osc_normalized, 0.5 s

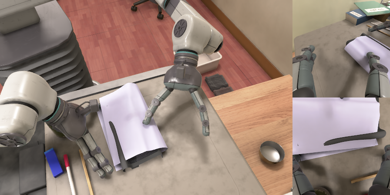R 553 75 33, 21 45 -87, 95 -31 7, 126, tips 0 -102 125, 12 102 129, -12 103 129. L 646 236 83, 60 -60 -53, -74 -67 -8, 126, tips 0 75 145, 12 -74 147, -12 -74 147. Camera 875 51 571, -55 27 -79, 51 86 -7

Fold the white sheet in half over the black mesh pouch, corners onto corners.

[-0.005, -0.013, 0.000, -0.008, 0.008, -0.023, -1.00, 0.000, 0.000, 0.000, 0.000, 0.000, 0.000, 0.000, 0.000, 0.000, 0.004, -0.003, -0.007, 0.000, 0.000, 0.000, -1.00, 0.000, 0.000, 0.000, 0.000, 0.000, 0.000, 0.000, 0.000, 0.000]
